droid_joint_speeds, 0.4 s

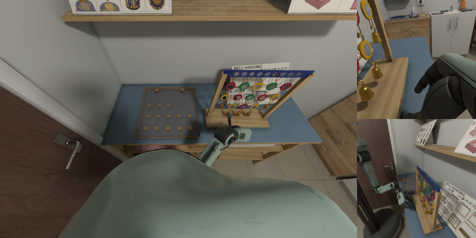R joints 61 0 122 -21 -72 77, 311 -501 877, 53 -39 -75, -59 -81 1, 28, tips 19 23 149, 20 89 150, 8 53 90, -13 49 80. Torso joints 583. Base. Camera 96 -23 1550, 51 -18 -84, -33 -94 0

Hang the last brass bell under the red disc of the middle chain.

done
